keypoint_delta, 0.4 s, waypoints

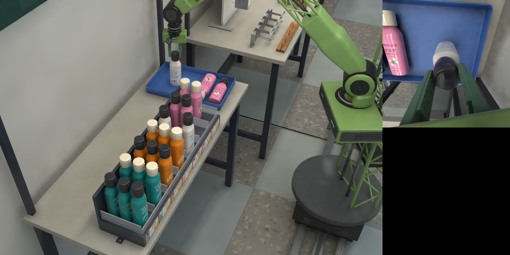R -79 1202 1864, -1 100 0, -100 -1 8, 38. Base. Camera 1374, 0 67 74, 100 0 0

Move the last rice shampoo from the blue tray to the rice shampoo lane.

R500362482490500491510501507 B500500500
